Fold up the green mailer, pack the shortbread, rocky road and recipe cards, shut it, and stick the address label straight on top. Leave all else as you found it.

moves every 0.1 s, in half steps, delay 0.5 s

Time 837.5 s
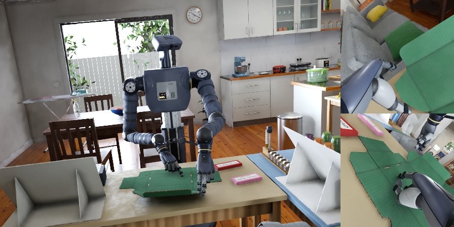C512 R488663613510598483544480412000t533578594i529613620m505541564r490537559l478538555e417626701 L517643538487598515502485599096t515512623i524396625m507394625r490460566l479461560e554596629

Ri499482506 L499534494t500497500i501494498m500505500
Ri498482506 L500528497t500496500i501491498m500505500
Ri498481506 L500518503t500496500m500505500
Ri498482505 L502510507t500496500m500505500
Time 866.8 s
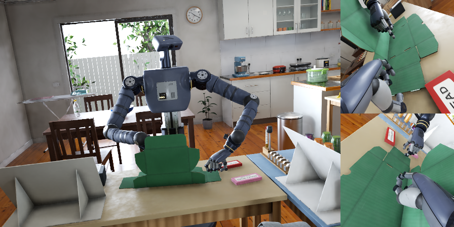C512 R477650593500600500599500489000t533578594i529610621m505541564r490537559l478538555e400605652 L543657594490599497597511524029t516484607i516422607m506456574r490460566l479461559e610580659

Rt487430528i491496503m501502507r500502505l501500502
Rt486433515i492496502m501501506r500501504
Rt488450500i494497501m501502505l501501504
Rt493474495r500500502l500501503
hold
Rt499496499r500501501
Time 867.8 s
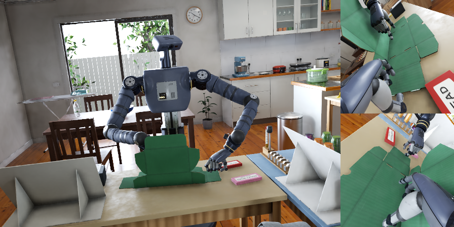C512 R477650594500600500599500489069t516490624i515606624m507543573r490539564l478538559e400605652 L543657594490599497597511524029t516484607i516422607m506456574r490460566l479461559e610580659

R500532500i500499500l500500501
R500526500t500499500
R499524502
R496534502i500503499
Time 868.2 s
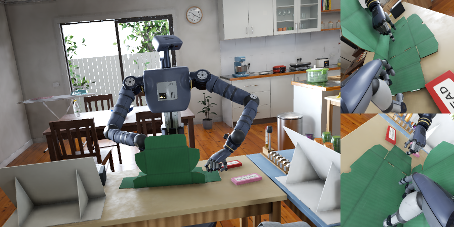C512 R477655594500600500599500489063t515495625i515602625m507543574r490540565l479539559e401606653 L543657594490599497597511524029t516484607i516422607m506456574r490460566l479461559e610580659

R493538502t500503501
R493538502t500508502i500499500r500500499l500500499
Rt500513503i500493501m500500497r500500497l500500497
Rt500517504i500489502l501500497
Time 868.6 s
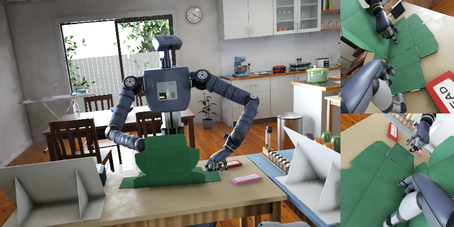C512 R477659593501600499599499489065t515490624i515598626m507543574r490540566l479539560e402607653 L543657594490599497597511524029t516484607i516422607m506456574r490460566l479461559e610580659

Rt500519504i500488502m500500497r500500497
Rt500520504i500488502m500500497r500500497l501501497 L501510496
Rt500517504i501491502m500500497 L499524494
Rt500515503i501493501m500500497r500500497l500500498 L498532493
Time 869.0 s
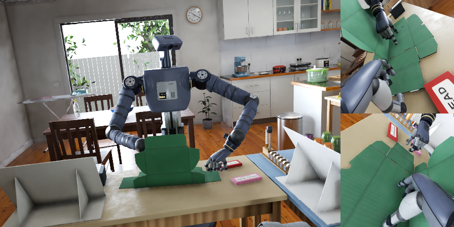C512 R478659593501600499599498489066t515489623i515597626m507543573r490540565l478539559e402607653 L543657594490599497597511524029t516484607i516422607m506456574r490460566l479461559e610580659

Rt500514503i500494501m500500497r500500497l500500498 L501528493
Rt500513503i500495501m500500497l500500498 L497518495
Rm500500497r500501498l500501498 L489508494
Rt500512503i500496501 L484506497
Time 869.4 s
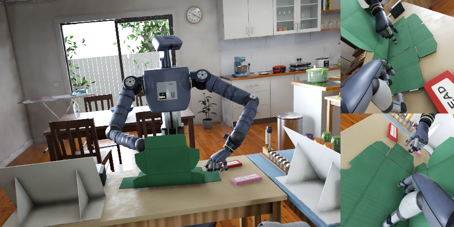C512 R478659593502600499599498489064t515490624i515595627m507544569r490540561l479540555e402607653 L544658594490599497597511524029t516484607i516422607m506456574r490460566l479461559e610581659

Ri500497501m500501498r500501499l500501499 L483506496t501500500
Rt500516503i500492501r499501499l500501499 L485504496499500507500
Rt500514503i500493501m500501499 L493500497495500522500t501500500
Rt500513503r500501499 L494496498495500532500
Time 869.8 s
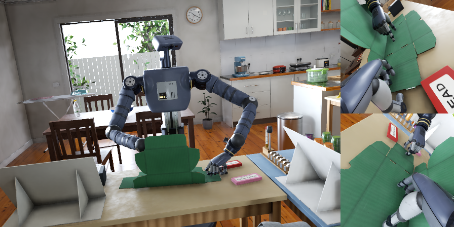C512 R478659593502600499599498489065t515490624i515595627m507544565r490540558l479540553e402607653 L543662594490599497597511524029t515484607i516422607m506456574r490460566l479461559e608583659

Rt500512502i500494501r500501499 L494496498494500536500
Rt500510502i500496501 L495496496492500535500t502498499
Rt500509502i500498501m500500501r500500501l500500501 L494496498492500535500t502497499
Rt500507502i500499500m500499503r500500502l501499502 L494496498492500535500e483532517
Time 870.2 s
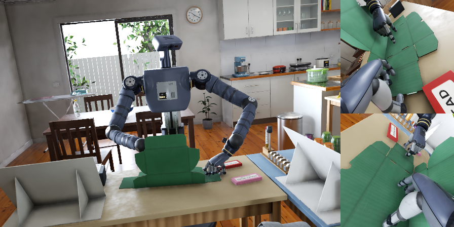C512 R477658593502600499599498489066t515490624i515597626m507545563r490542557l478541551e402607653 L541662594483598495596517523031t515486607i516422607m506456574r490460566l479461559e607585660

Rt500506502i501500500m500499504r500499503l501499503 L494496498492502535500t501496499
Rt500507502m500499504r500499503 L488494498496500527500
Rt500510502i501498500 L480486497498500512500t501496499
Rt500515503i500493501m500501500 L473476496503500500500
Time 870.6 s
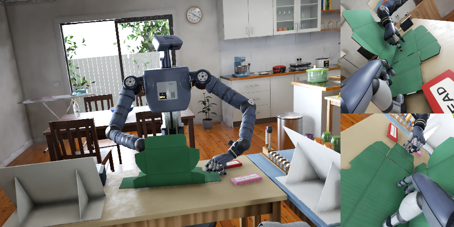C512 R477658593502600499599498489066t515490624i515597626m507545563r490542556l478542551e402607653 L541659594460591489588542522032t516486608i516422607m506456574r490460566l479461559e606591666

Rt500516503i500493501m500501498r500501498l500500498 L465470495504500495500t501495498
Rt500518504i500492502m500500497 L461472497504500495500
Rt500516503i500495501m500500497r500501497 L456478498503502497500
Rt501514503i501496501l500501498 L453484498504502495500t501497499
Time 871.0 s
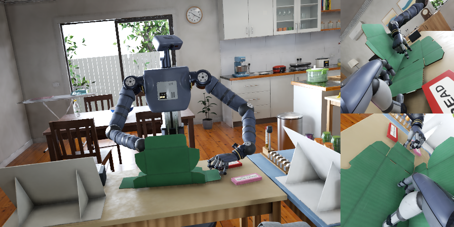C512 R478659593502600499599498489066t515489623i515596627m507543568r490541560l479541554e402607653 L541656594446583485581555519031t516486607i516422607m506456574r490460566l479461559e605594669

Rt501512503i501496501m500501498l500501499 L453490495502500494500t501499500e503488484
Rt501510503i501497501m500500499 L477496497503500493500t501501501
Ri501497500m500500501 L518498499506500487500t500503502
Rt500509502r500500501l501500501 L537492514507492482500t500504501
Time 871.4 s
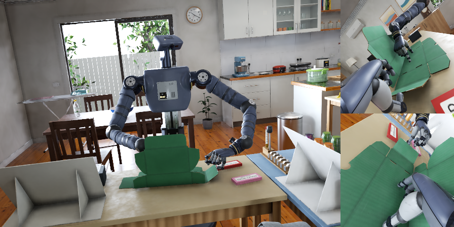C512 R478658593502600498599498489066t515489623i514595627m507544565r490542558l478541553e402607653 L538649594451586487583551521028t516482606i516422607m506456574r490460566l479461559e608590668

Rt500510502i500495501 L526480541506482479500
Rt500511502 L502484555507476482500t499502500
Rt500513503i500495501m500500499r499501499l500500499 L478494544506476489500
Rt500512503i500496501 L465504534505480491500e512464494
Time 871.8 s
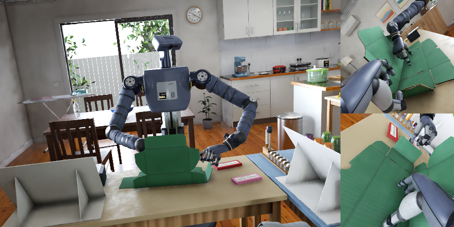C512 R477659593502600499599498489065t515491624i515597626m507545563r490542557l478541551e402607653 L534645595458590490588543521027t517481606i516422607m506456574r490460566l479461559e611585666

Rt500510502i500498500r500500499 L462506528505482494500
Rm500500501r500499501l500500501 L464506522504484495500
L464508520505486497500
Rt500509502i500499500 L464508520504488498500
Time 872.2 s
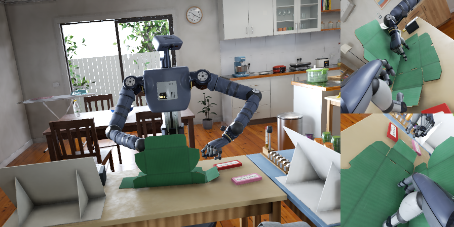C512 R478659593501600499599499489066t515489623i515596626m507545564r490542558l479541552e403607653 L536642605472595488588531537029t516483607i516422607m506456574r490460566l479461559e618573672

Rt500509502m500500501r500500501l501499501 L465510518503488497500e488548524
Rt500508502i500501500m500499502r500500502l501499502 L460512522504484495500e481566533
Rt500507502i500502500m500499503r500499502 L447516532506476492500
Rt500506502m500499503r500499502l500499502 L433518536505472491500
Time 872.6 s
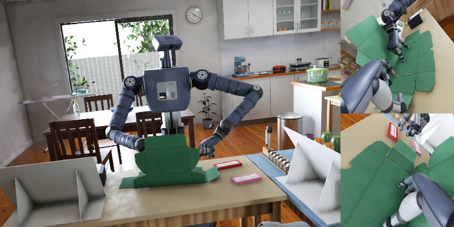C512 R478659593501600499599499489066t515489623i515596626m507545564r490542557l478541552e402607653 L529643611477596487584526547029t516484607i516422607m506456574r490460566l479461559e619569669

Ri500502500m500500503r500499502l500499502 L422520530503470493500
Rt500506502i500501500 L414522524505472494500
Rt500509502i500497501 L409522511505476494500
Rt500512503i500493502m500500498r500501498l501501499 L405524501504478495500
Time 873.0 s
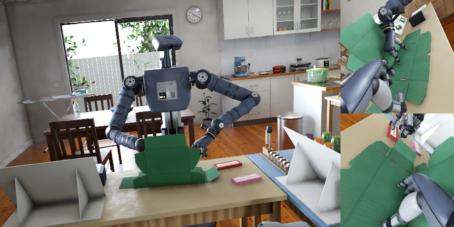C512 R477658593502600499599498489066t515489623i515597626m507544567r490542560l479540554e402607653 L519645619482598488578521559029t516484607i516422607m506456574r490460566l479461559e614584676

Rm500500497l501501498 L403526499505480497500
Ri500494501m500500497r500501497l501501498 L405528501505480497500
Rm500500497r500501497l500501498 L405526501504480495500e383550506
L416522499503482497500
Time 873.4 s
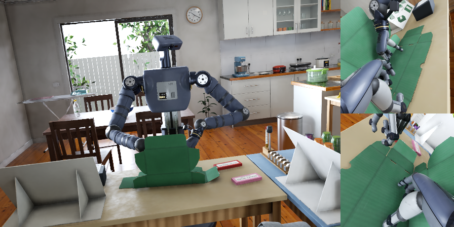C512 R477659593502600499599498489065t515490624i515598626m507544569r490541562l478539556e402607653 L503649625489599488566517573029t516484607i516422607m506456574r490460566l479461559e601603681

Rm500501497r500501498l500501498 L451512497
hold
hold
Ri501496501r500500499
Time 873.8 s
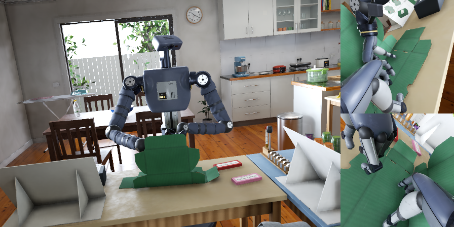C512 R478659593502600499599498489065t515490624i514596626m507544566r490542559l479541553e402607653 L480655626494599490552512585029t516484607i516422607m506456574r490460566l479461559e569623683

hold
hold
L501506493
L500506490
